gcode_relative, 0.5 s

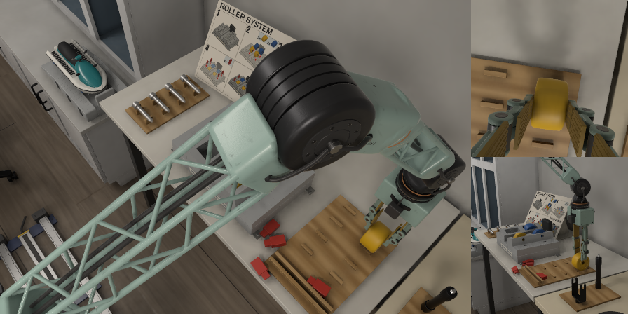R 849 -281 86, 0 0 -100, 1 -100 0, 50. Camera 230 -343 1092, 39 41 -82, 75 -66 2

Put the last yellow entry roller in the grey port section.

G91 G1 X-13.8 Y36.8 Z58.6 A1.5 B-0.4 C0.0 S38.8
